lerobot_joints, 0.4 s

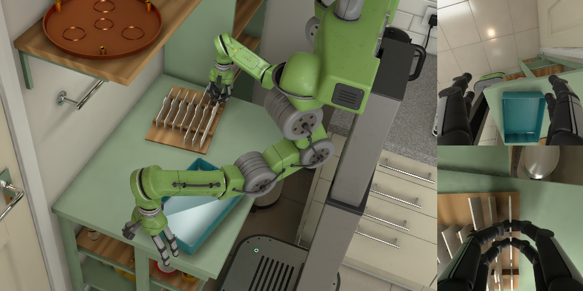R joints 23 -17 59 52 142 114 -67, 450 -350 823, 1 0 -100, -99 -11 -1, 0, tips 18 -5 146, 18 7 146, -18 7 146, -18 -5 145. L joints 45 -29 85 56 121 147 -120, 346 462 972, 0 -1 -100, 97 -26 0, 126, tips 18 74 147, 18 -74 147, -18 -74 147, -18 74 147. Torso joints 767. Base. Camera -60 1252 2269, 21 -67 -71, -93 -37 8
{"right_j1.pos": 22.6, "right_j2.pos": -16.9, "right_j3.pos": 58.8, "right_j4.pos": 52.0, "right_j5.pos": 142.4, "right_j6.pos": 114.3, "right_j7.pos": -66.7, "right_grip.pos": 0, "right_thumb_x.pos": 18.4, "right_thumb_y.pos": -5.0, "right_thumb_z.pos": 145.6, "right_index_x.pos": 18.4, "right_index_y.pos": 7.0, "right_index_z.pos": 145.6, "right_middle_x.pos": -18.4, "right_middle_y.pos": 7.0, "right_middle_z.pos": 145.6, "right_ring_x.pos": -18.4, "right_ring_y.pos": -5.2, "right_ring_z.pos": 145.3, "left_j1.pos": 45.2, "left_j2.pos": -28.9, "left_j3.pos": 84.9, "left_j4.pos": 56.3, "left_j5.pos": 120.7, "left_j6.pos": 147.3, "left_j7.pos": -119.8, "left_grip.pos": 100, "left_thumb_x.pos": 18.4, "left_thumb_y.pos": 74.0, "left_thumb_z.pos": 146.6, "left_index_x.pos": 18.4, "left_index_y.pos": -74.1, "left_index_z.pos": 146.5, "left_middle_x.pos": -18.4, "left_middle_y.pos": -74.1, "left_middle_z.pos": 146.5, "left_ring_x.pos": -18.4, "left_ring_y.pos": 74.1, "left_ring_z.pos": 146.5, "t1.pos": 766.6, "forward.pos": 0.0, "left.pos": 0.0, "turn_left.pos": 0.0}

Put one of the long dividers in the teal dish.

{"right_j1.pos": 22.7, "right_j2.pos": -19.5, "right_j3.pos": 65.4, "right_j4.pos": 53.2, "right_j5.pos": 138.1, "right_j6.pos": 122.3, "right_j7.pos": -71.2, "right_grip.pos": 0, "right_thumb_x.pos": 18.4, "right_thumb_y.pos": 23.6, "right_thumb_z.pos": 126.3, "right_index_x.pos": 18.4, "right_index_y.pos": -32.9, "right_index_z.pos": 114.5, "right_middle_x.pos": -18.4, "right_middle_y.pos": -32.7, "right_middle_z.pos": 115.3, "right_ring_x.pos": -18.4, "right_ring_y.pos": 33.1, "right_ring_z.pos": 115.7, "left_j1.pos": 45.2, "left_j2.pos": -28.9, "left_j3.pos": 85.0, "left_j4.pos": 56.3, "left_j5.pos": 120.7, "left_j6.pos": 147.4, "left_j7.pos": -119.8, "left_grip.pos": 100, "left_thumb_x.pos": 18.4, "left_thumb_y.pos": 74.0, "left_thumb_z.pos": 146.6, "left_index_x.pos": 18.4, "left_index_y.pos": -74.1, "left_index_z.pos": 146.5, "left_middle_x.pos": -18.4, "left_middle_y.pos": -74.1, "left_middle_z.pos": 146.5, "left_ring_x.pos": -18.4, "left_ring_y.pos": 74.1, "left_ring_z.pos": 146.5, "t1.pos": 766.7, "forward.pos": 0.0, "left.pos": 0.0, "turn_left.pos": 0.0}
